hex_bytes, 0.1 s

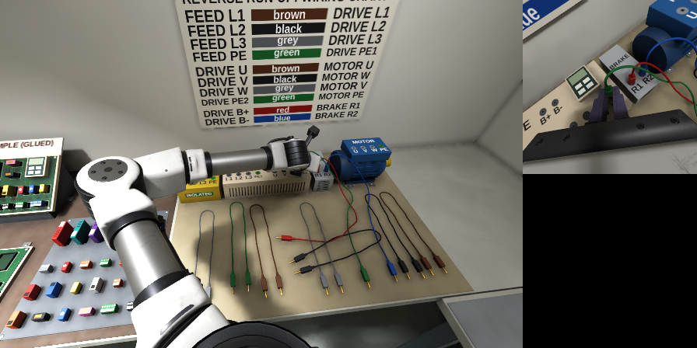R 136 496 573, 27 69 67, 93 0 -37, 11. Base. Head -6 43. Camera 608, 0 69 73, 100 0 0

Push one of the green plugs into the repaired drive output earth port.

7DD8008248067D9805FF4800800800800800
